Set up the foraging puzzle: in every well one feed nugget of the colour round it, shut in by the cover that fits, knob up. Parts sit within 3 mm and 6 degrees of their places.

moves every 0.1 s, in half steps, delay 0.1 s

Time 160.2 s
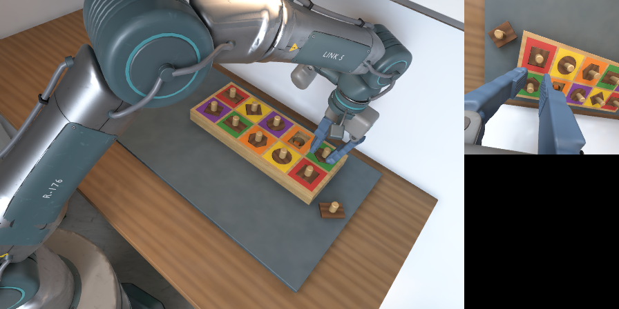C551 R561638365492600506425490566026e483546324

R526516407492498491500
R525528413492500491500
R518542440493500493500
R509546468495500494500
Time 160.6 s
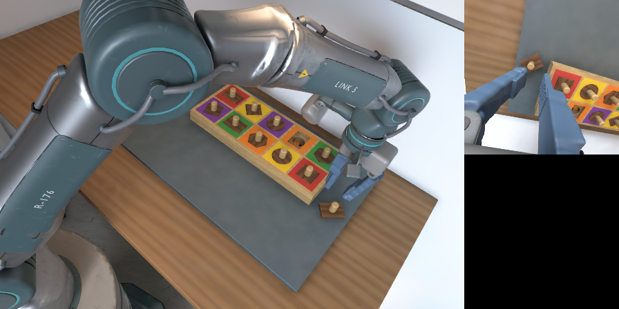C551 R567644347498600501424498565026e484546318

R501530489
hold
hold
hold
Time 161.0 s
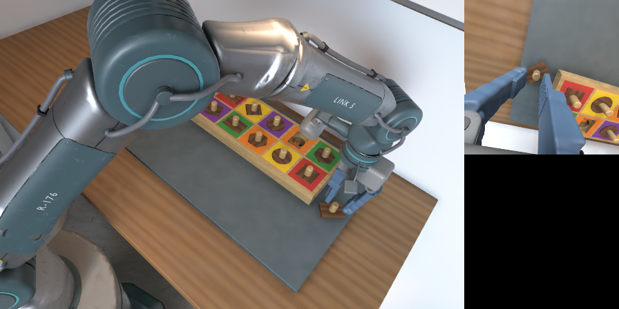C551 R567648346499600500424500565026e485546318

R499518498
R500538497
R500536497
R499518498
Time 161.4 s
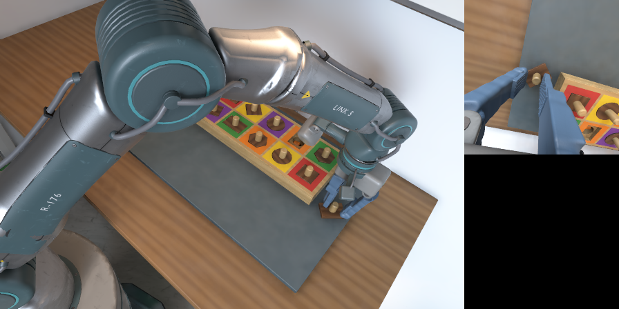C551 R568654346499600500424499565026e487548319

R499504498
hold
hold
R497496500500500500486
hold
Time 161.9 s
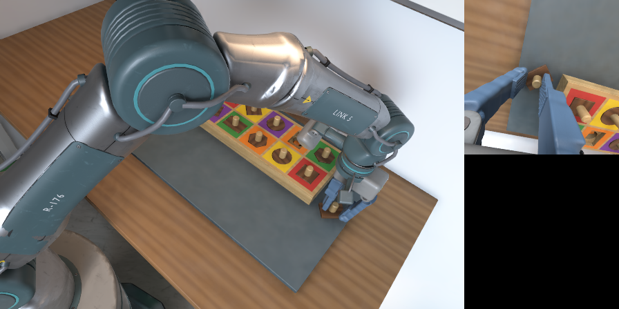C551 R568656345499600500424500565026e488548319

hold
hold
R497498500
hold
R497486500
